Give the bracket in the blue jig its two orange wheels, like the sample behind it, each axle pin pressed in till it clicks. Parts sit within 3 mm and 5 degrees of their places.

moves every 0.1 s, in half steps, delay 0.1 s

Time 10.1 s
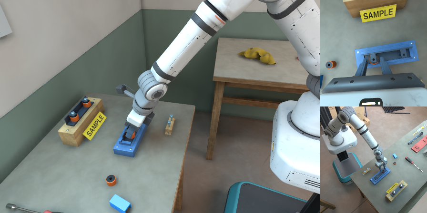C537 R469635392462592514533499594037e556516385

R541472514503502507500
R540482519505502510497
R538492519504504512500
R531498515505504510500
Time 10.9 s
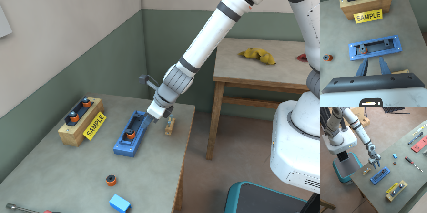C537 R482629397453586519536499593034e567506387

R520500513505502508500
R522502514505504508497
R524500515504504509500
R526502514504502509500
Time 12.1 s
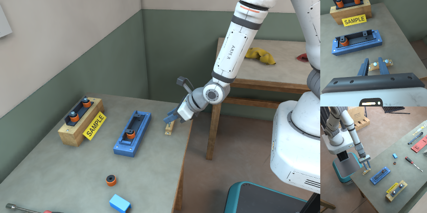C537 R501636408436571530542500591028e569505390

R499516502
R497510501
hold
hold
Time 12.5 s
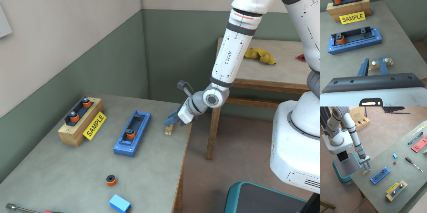C537 R501639409436571530542500591028e565508390

hold
R503500499500500500494
R503502499498500499488
R503500499
hold
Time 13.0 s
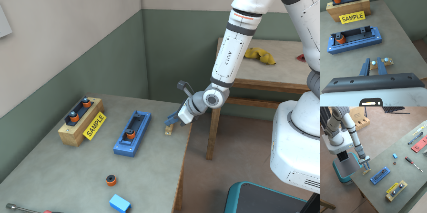C537 R501639409436571529542500591017e565508390

hold
R500500500500500500484
hold
hold
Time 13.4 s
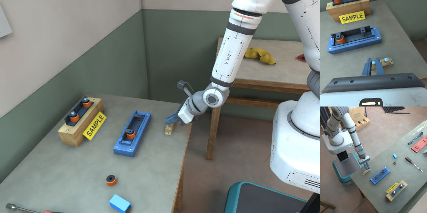C537 R502639409436571529542500591012e565508390

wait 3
R500486500
R498470499
R488456492500498500500
R472452484500496500500
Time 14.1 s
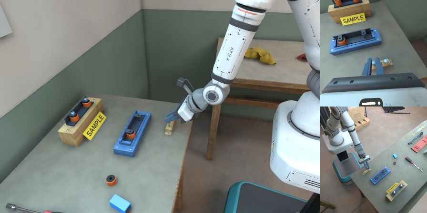C537 R501635409436571529542500591011e568506390

R443452473500490500500
R423456465500486500500
R409460456500482500500
R404466453500482500500
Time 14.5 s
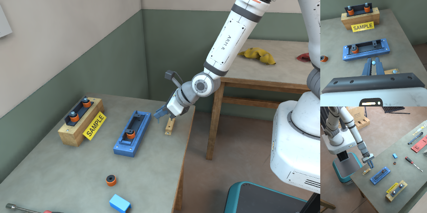C537 R489626403434571525535500594011e573503388

R410472455502482501500
R419480460502484501500
R437490469500488500500
R455498478
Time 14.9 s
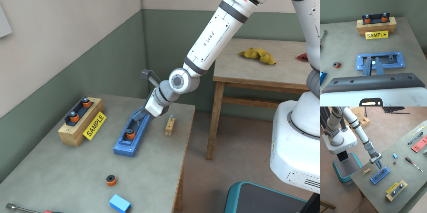C537 R471621395432571517524499597011e569505386

R473504487
R485508493
R495508497
R498506499
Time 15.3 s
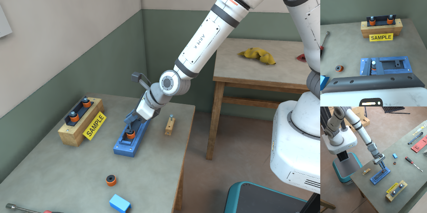C537 R466623392432571516523499597011e565508385

R500504500
hold
hold
R500498500
hold
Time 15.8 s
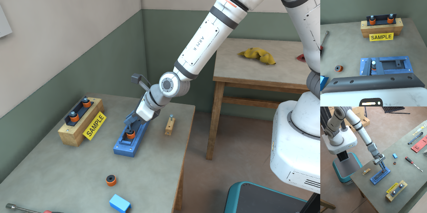C537 R466623392432571516523499597011e564509385

hold
R500504500
R500510500500498500500
R500514500
R500516500
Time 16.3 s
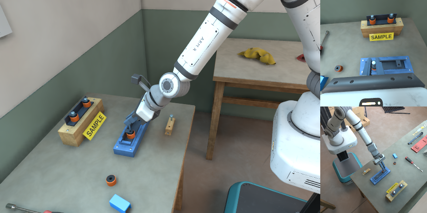C537 R466624392432571516522499598011e563509385

R500516500
R500520500
R500522500
R500524500
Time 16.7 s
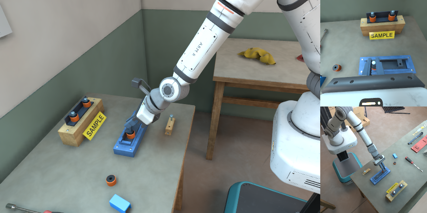C537 R466628392432571516522499598011e561511385

R500528500
R502530501
R502534501
R500530500
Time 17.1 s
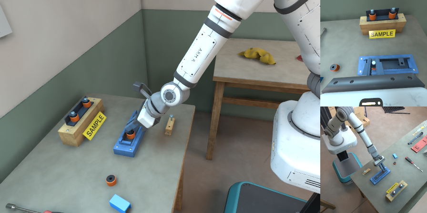C537 R466631392431570516522499598011e559513385

R500522500
hold
hold
R500514500
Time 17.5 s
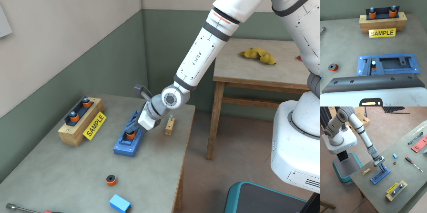C537 R466632392430570516522499598011e558514385

R500508500
R500504500
R500502500499500497515
R500500500
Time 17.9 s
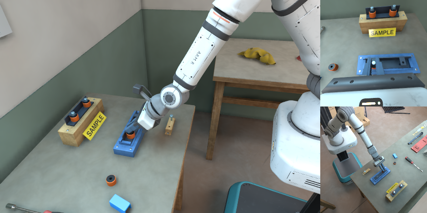C537 R466632392431571516522499598011e558514385

hold
hold
hold
hold
R511490498
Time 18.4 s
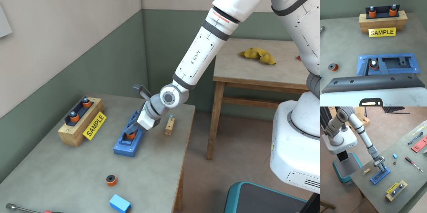C537 R466633392432571516522499598026e558514385

R520480491500500500504
R522478474500498500500
R514488452500496500510
R500500422500490500500
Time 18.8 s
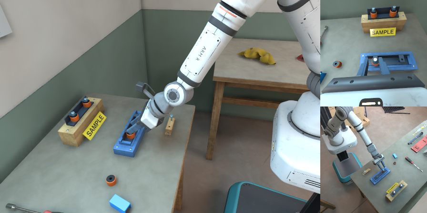C537 R469629389432571515521499598035e561511384

R491510402500484500507
R483516392500480500500
R479522392500478500505
R479526399500480500500
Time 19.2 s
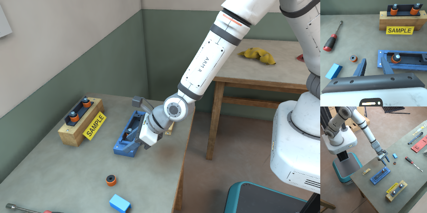C537 R467631369430571508510499599048e560513376

R482528410500482500500
R485526434499488502500
R490524456499492502503
R492518476
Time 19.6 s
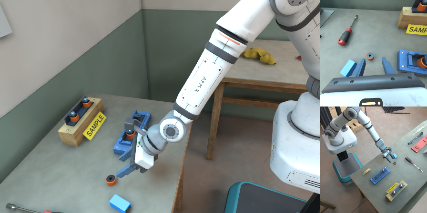C537 R463637353430571500500499600051e556518368

R494514487
R496510495
hold
R500502500
